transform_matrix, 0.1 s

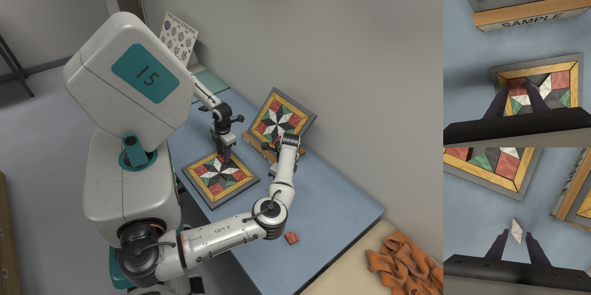R 537 24 48, 0 -1 -100, 84 54 0, 48. L 365 252 38, 0 0 -100, 33 -94 0, 48. Camera 178 -481 927, 16 65 -74, 96 -26 -2
right matrix: -0.537 0.844 0.004 0.537 0.844 0.537 -0.006 0.024 -0.007 0.000 -1.000 0.048; gripper: 0.048
left matrix: 0.945 0.328 -0.002 0.365 0.328 -0.945 0.001 0.252 -0.001 -0.001 -1.000 0.038; gripper: 0.048

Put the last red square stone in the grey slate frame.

right matrix: -0.544 0.839 -0.004 0.537 0.839 0.544 -0.001 0.024 0.001 -0.004 -1.000 0.042
left gripper: 0.063
